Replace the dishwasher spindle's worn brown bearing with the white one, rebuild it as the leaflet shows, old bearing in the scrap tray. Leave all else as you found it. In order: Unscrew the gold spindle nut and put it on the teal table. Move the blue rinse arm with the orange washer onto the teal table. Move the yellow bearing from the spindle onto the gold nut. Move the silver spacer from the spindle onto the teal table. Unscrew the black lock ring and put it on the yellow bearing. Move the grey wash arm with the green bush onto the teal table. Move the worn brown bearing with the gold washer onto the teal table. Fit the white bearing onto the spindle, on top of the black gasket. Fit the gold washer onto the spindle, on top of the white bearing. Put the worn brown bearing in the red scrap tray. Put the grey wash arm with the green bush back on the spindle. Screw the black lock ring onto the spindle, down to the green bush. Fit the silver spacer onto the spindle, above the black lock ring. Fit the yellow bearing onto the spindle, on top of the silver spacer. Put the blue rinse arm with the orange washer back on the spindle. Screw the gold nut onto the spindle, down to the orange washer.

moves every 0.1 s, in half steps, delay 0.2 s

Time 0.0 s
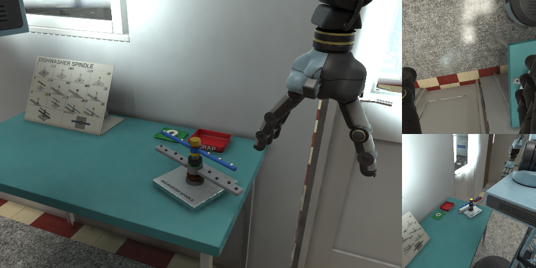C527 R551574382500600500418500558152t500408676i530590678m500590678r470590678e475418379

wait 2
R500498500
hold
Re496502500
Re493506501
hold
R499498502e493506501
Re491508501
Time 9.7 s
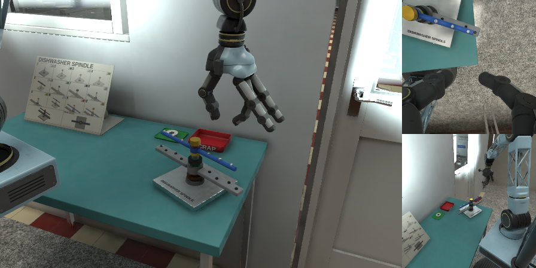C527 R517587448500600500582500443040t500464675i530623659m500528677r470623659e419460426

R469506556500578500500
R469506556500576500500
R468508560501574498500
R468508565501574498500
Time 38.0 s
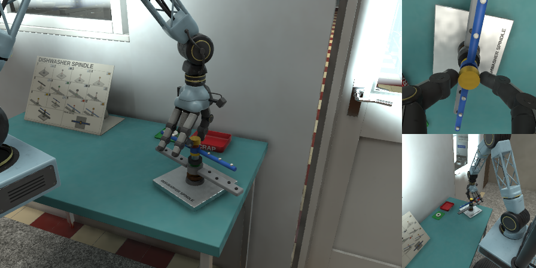C527 R496622484500600500439500421029t500473676i530624658m500525678r470618662e424469453

R500498500502400501500t500525490i500492506r500497502
R500498500500398500500i500492505r500498501
R500498500500398500500i500492505r500498501
R500498500502400501500i500492505r500497502
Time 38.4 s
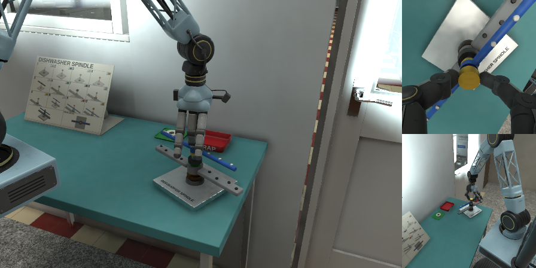C527 R496622484500600500483500401026t500474675i530614665m500524677r470611668e427468447

R500498500502400501500i500492505r500495503
R500498500500400500500i500492505r500495503e519500465
R500498500500400500500
R500498500502400501500i500497501r500497501
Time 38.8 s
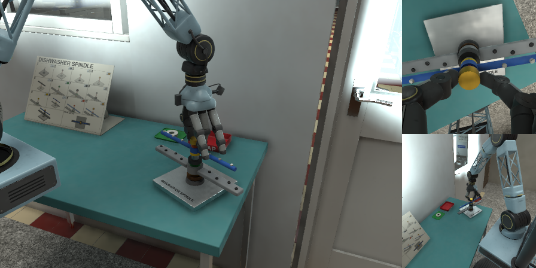C527 R496622484500600500560500420026t500474675i530604672m500524677r470607671e430468442

R500498500502400501500
R500498500500400500500r500497501
R500498500500400500500i500497501r500495502
R500498500499400502500r500494503e525508463
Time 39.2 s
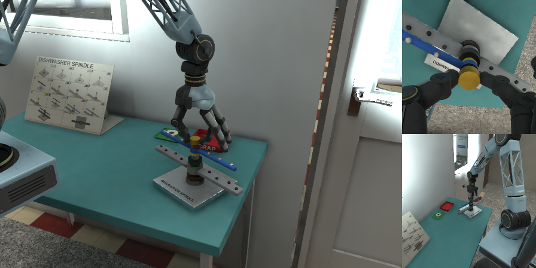C527 R496622484500600500598500478026t500474675i530598675m500524677r470602673e434469435

R500498500499400502500
R500498500501398503500
R500498500502396501500
R500498500500394500500
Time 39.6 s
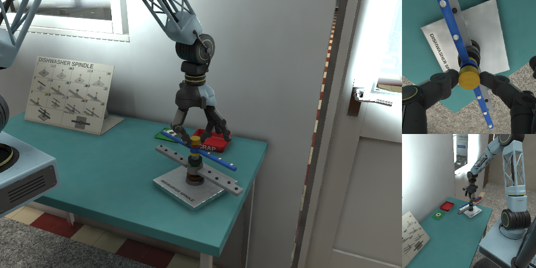C527 R496622484500600500588500548026t500474675i530595676m500524677r470597676e438470429

R500498500500394500500e528514460
R500500500499396502500
R500498500499396502500
R499498502500396500500
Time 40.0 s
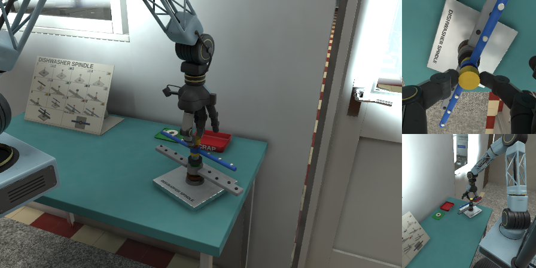C527 R496622484500600500532500595026t500474675i530595676m500524677r470596676e443472421

R499500502500394500500e530522454
R500500500500394500500
R500500500500396500500
R499498502500396500500
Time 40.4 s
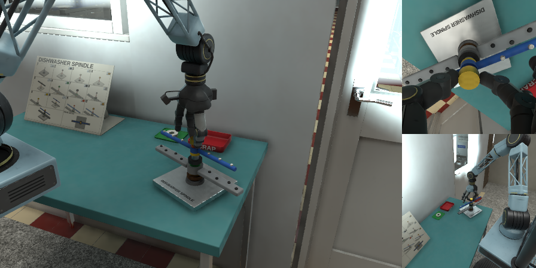C527 R496622484500600500469500595026t500474675i530595676m500523677r470596676e449475413

R499498502500396500500
R499500502500396500500e538536451
R499500502500398500500
R500498500500424500500
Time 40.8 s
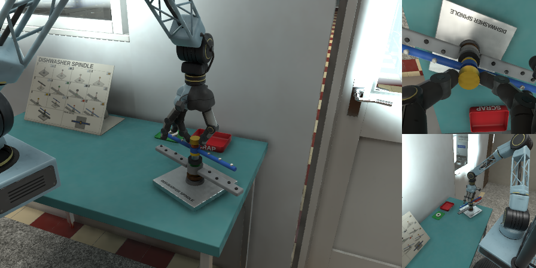C527 R496622484500600500408500540026t500474675i530595676m500523677r470596676e455481404

R499498502500464500500
hold
R499500502500500500500
hold
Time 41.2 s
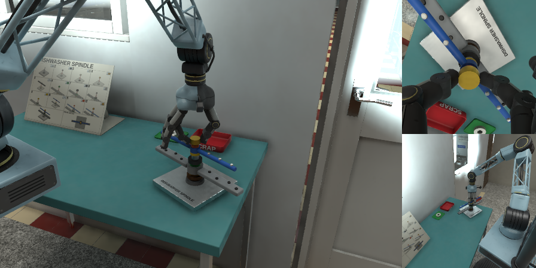C527 R496622484500600500401500488026t500474675i530595676m500524677r470596676e460486397

Rt500518493m500472489r500499500
Rt500505499m500492498r500499500
R499498502t500499500m500500501r500501500
R499496502500502500500m500501500r500501500
R500496500500512500500t500499499
R500498500500544500500m500500499
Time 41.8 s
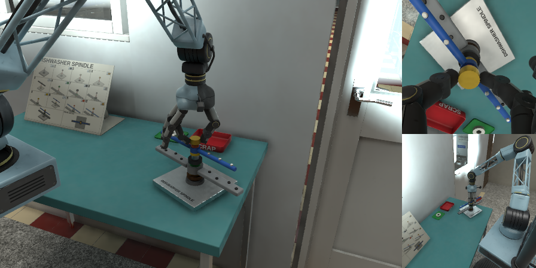C527 R496622484500600500401500488030t500473676i530595676m500525678r470596676e460486397

R500498500500578500500t500498500m500501499
R499498502500600500500t500498500m500501499e467468542
R498498499500606500500t500498500
R499500497500606500500
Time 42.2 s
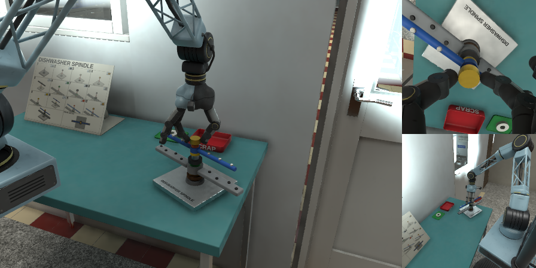C527 R496621484500600500403500525033t500471675i530595676m500527678r470596676e457483400

R500500500500604500500
R500500500500604500500i500511494m500501500r500511494e473476543
R501498498500606500500i500519489m500501501r500517490
R500498500500606500500i500520488r500520487
